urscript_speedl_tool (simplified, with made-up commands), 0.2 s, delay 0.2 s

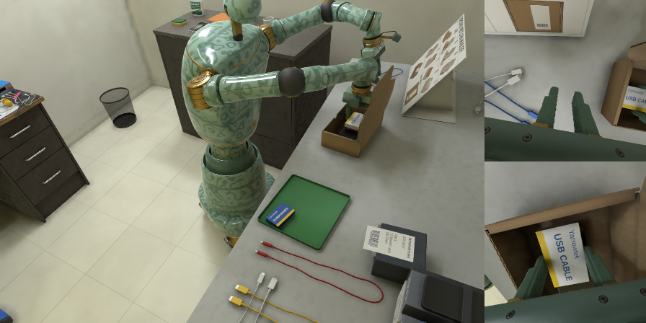R 359 766 1057, -1 100 1, 80 1 -60, 53. L 468 671 1215, 21 96 -16, -61 0 -80, 22. Base. Camera 814, -7 66 75, 99 11 0

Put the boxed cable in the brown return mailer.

right: speedl(in_tool([0.000, 0.001, 0.018, 0.00, 0.00, 0.00]), a=5)
right: rq_move(150)
left: speedl(in_tool([0.000, 0.000, 0.000, 0.00, 0.00, 0.00]), a=5)
left: rq_move(203)
set_base([0.000, 0.000, 0.00])
